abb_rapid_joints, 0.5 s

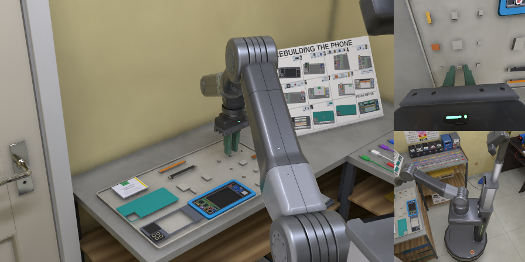R joints 5 66 48 0 65 -27, 733 -124 34, 0 0 -100, -37 93 0, 20. Torso joints 503. Base. Camera -556 429 866, 83 -28 -48, -32 -95 1
MoveAbsJ [5.0,66.0,48.5,0.1,65.4,-26.8], vmax, fine, tool0;
g_MoveTo 19.8;
Set_torso [503.3];
Set_base [0.0,0.0,0.0];

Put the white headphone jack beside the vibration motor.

MoveAbsJ [4.9,66.8,48.2,0.1,65.0,-26.8], vmax, fine, tool0;
g_MoveTo 9.8;
Set_base [-0.1,0.0,0.0];
